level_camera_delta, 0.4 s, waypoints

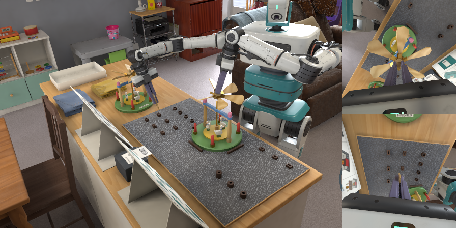R -138 737 1351, 28 96 -8, 85 -21 49, 3. L 169 610 1190, -24 97 10, -17 6 -98, 15. Base. Camera 889, -4 52 85, 100 7 0

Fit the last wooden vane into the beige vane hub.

R599423445490514449497 L500500500500500500486 B500500500
